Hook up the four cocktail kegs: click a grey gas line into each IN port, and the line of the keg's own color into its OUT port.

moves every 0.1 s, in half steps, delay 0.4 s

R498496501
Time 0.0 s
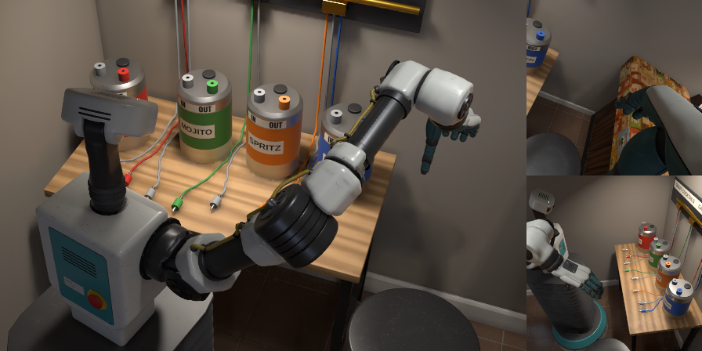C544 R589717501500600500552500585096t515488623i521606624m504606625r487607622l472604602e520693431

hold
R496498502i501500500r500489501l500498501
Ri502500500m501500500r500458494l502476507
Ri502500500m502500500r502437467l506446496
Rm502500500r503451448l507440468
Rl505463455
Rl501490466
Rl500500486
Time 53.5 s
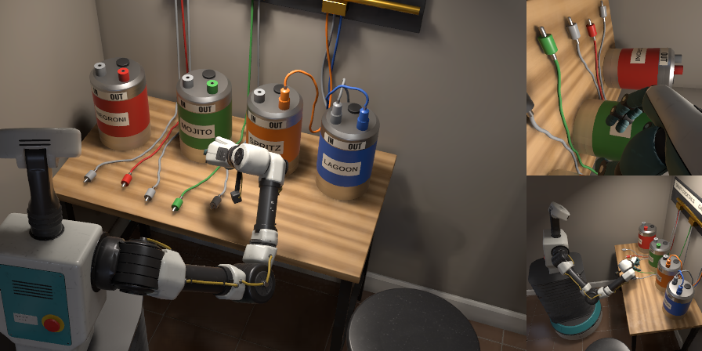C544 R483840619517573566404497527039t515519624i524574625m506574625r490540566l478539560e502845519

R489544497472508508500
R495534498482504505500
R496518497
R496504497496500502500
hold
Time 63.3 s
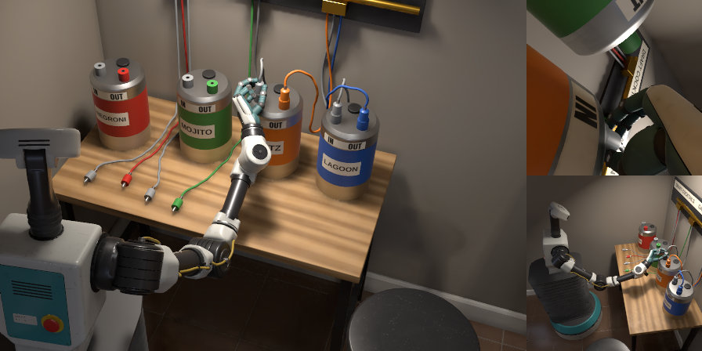C544 R506803660549466580413477544015t511533623i524563625m506562625r490543556l478542551e477849541

R496490497t502517494i498490497m501493497
R495492496t499500500i500499500m501500500
R495494496t500498500i500502500m500502500
R495494496t500497500i500504500m499504500
R491494487497498499500t501490500i500510499m499510500r500499502l500499501
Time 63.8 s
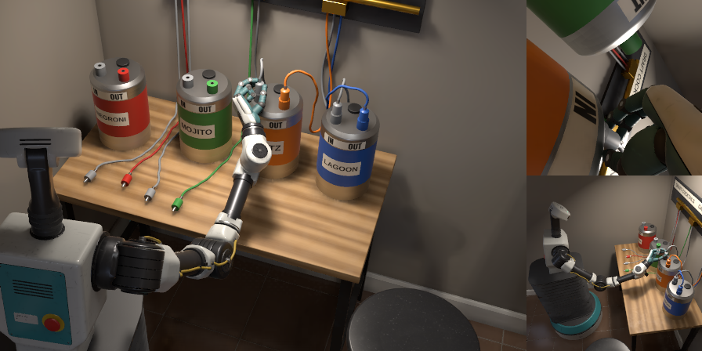C544 R506803660549466580413479544015t511533623i524563626m505561625r490543556l478542551e478849541

R483494477494496501500t502487500i499510499m500510500r500496504l501498505
R477496469488490502500t503492501i499506500r500499505l500499503
R470498461481484503500m501503500r500499503l501499505
R460506451474480502500t501501500r500501504l501499504
R449514443470476502500t501501500i500499500
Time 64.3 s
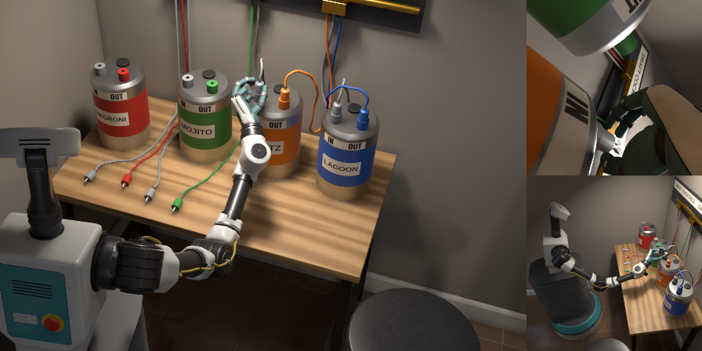C544 R505802659548465580412479544026t512527624i525569626m505567625r490543556l478542551e478849540

R440524439467476502500r500500503l500499502
R435532437464478501500
R431538437462482502500r500500502l500500501
R428544436461484503500r500499502
R427548439461486503500
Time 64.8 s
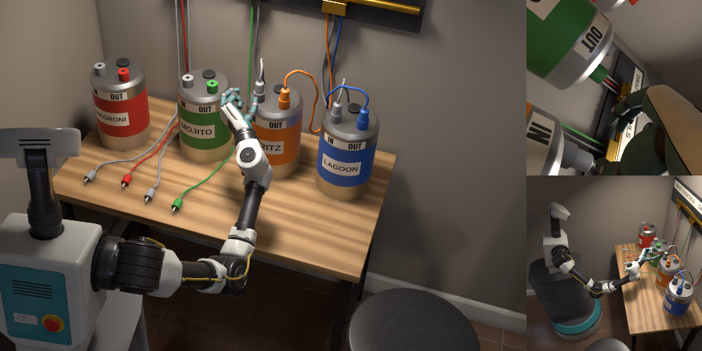C544 R495805647535484592407485533040t515519624i524574625m506574625r490541563l479539558e488851529

R426552442460488501500
R429554447459492504500
R434554451459494504500
R437556454459498504500
R441556457458500506500
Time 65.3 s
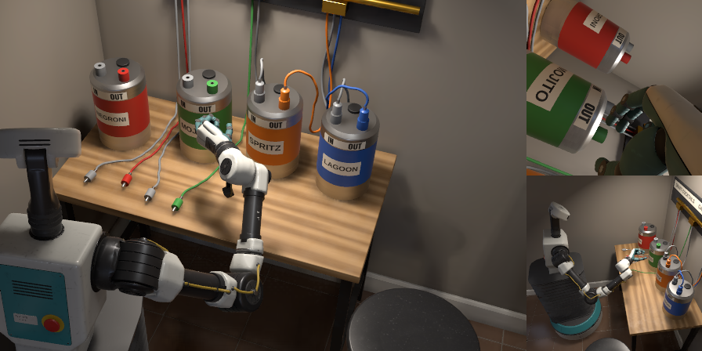C544 R477818632522516596403493524039t515519624i524574625m506574625r490540566l479539560e496852517

R446554463458502506500
R451552467459502508500
R456550473459502508500
R460550476459504508500
R467548481462506509500
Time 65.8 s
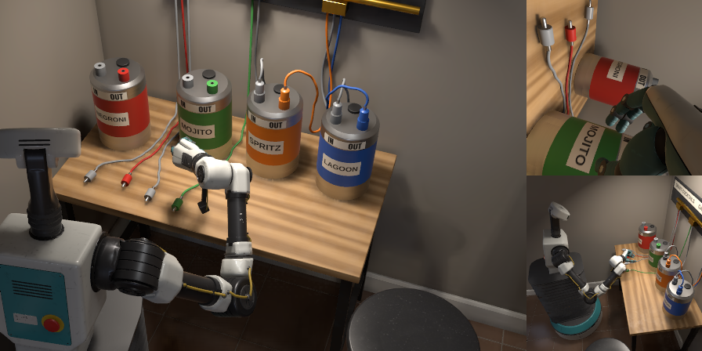C544 R461835620519549585403497523039t515519624i524574625m506574625r490540566l479539560e492855516

R472548485462506509500
R478546489460506510500
R482544491463506511500
R488538495471506509500
R494530497480504506500
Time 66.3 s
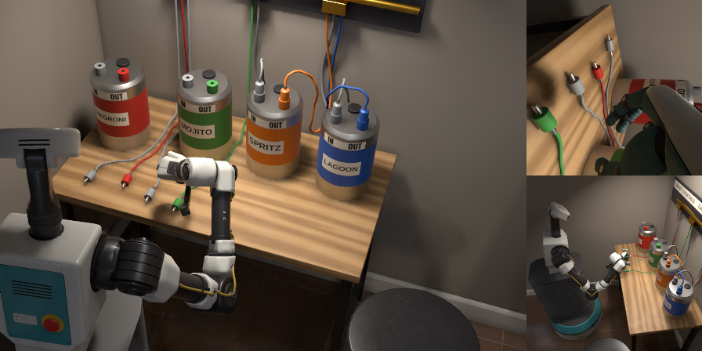C544 R452850613517577562404499528039t515519624i524574625m506574625r490540566l479539560e481860522

R497516499
hold
R497496499500500500500
hold
hold
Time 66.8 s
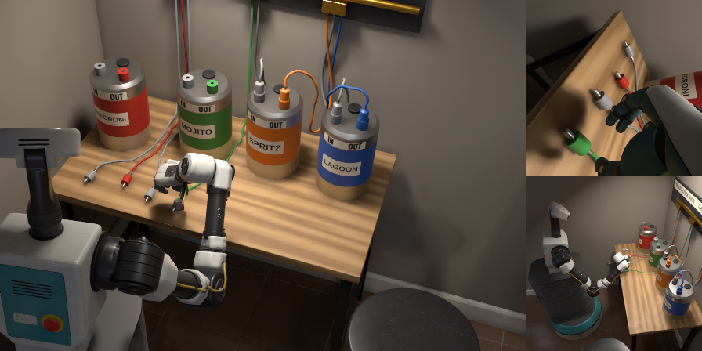C544 R449861611513591539405500532039t515519624i524574625m506574625r490540566l479539560e474861526

R501512502
R503530505
R503542505
R501542506t500505500i500495500m501496500
R501534506
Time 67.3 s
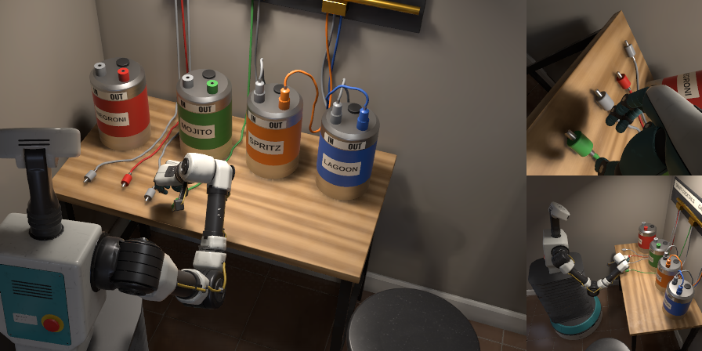C544 R448861611513591539405500532039t515519624i524574625m506574625r490540566l479539560e474861526

R500526504t500505500i500495500m500496500
R499516503500500500500t500504500i500495500m500496500
R498510501t500504500i500495500m500496500
R500504500t500504500i500495500m500496500
Rt500505500i500494500m500496500
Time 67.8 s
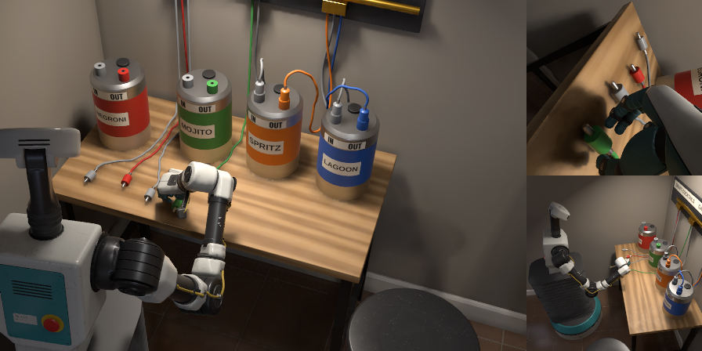C544 R450871613513591539405500532031t515524624i524570625m507570625r490540566l479539560e473863523

Rt500499500i500499500m500496501
Rm500496500
Rt500506498i499495498m500499499
Rt502519495i498490497m499495497r500500498l500500498
Rt502524493i498488497m499493497r500500497l501500497
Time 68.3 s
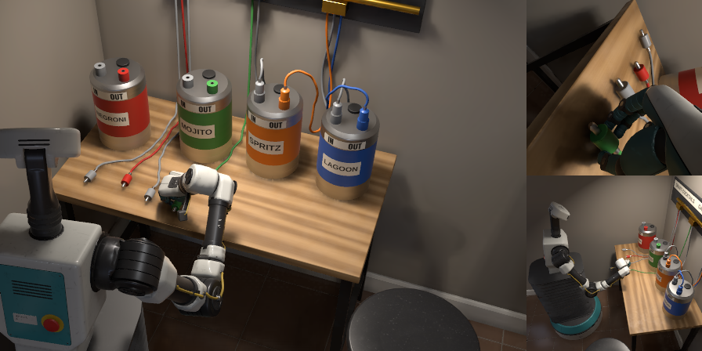C544 R450873614513591539405499532021t515528625i524564626m506564625r490540566l479539560e472864522

R497496499m500492497
Ri498487496r500500497l501501497
R497494499r500500497
R497476499t504521493l500500498
R499452498504498500500r500500497l500500498
